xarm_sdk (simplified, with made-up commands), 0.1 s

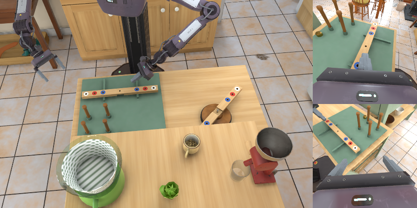R 529 -273 189, 31 64 -71, 92 -38 6, 110. L 420 139 102, 46 -67 -58, -83 -56 0, 0. Camera 1347 530 1268, -55 -16 -82, -23 97 -3
right.set_servo_cartesian([528.6, -273.0, 189.2, 174.9, -44.8, 71.3])
right.set_gripper_position(850)
left.set_servo_cartesian([420.2, 138.9, 102.2, -179.9, -54.6, -56.0])
left.set_gripper_position(0)

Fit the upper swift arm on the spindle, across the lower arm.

right.set_servo_cartesian([528.2, -272.9, 189.6, 174.8, -44.8, 71.3])
left.set_servo_cartesian([422.9, 138.6, 99.7, -179.9, -54.5, -58.4])
left.set_gripper_position(309)
